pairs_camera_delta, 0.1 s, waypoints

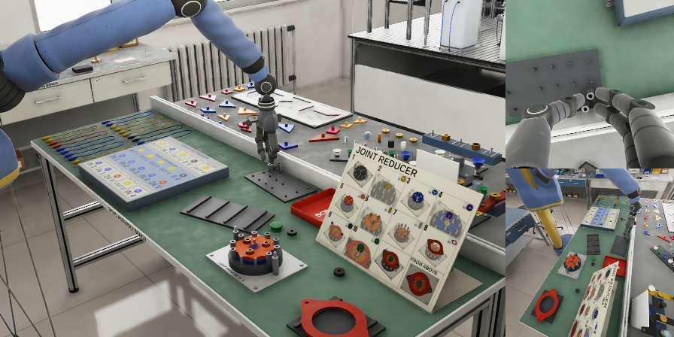R 58 -44 2108, 6 91 41, -35 -36 86, 16, tips 0 -20 176, 15 18 178, -15 18 177. Base. Camera 905, -6 -91 -41

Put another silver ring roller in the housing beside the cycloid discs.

position x=+2 y=+6 z=+1 grip=+1 thumb thumb_x=+0 thumb_y=+1 thumb_z=+0 index index_x=+0 index_y=-1 index_z=+0 middle middle_x=+0 middle_y=-1 middle_z=+0 | base forward=+0 left=+0 turn_left=+0.0
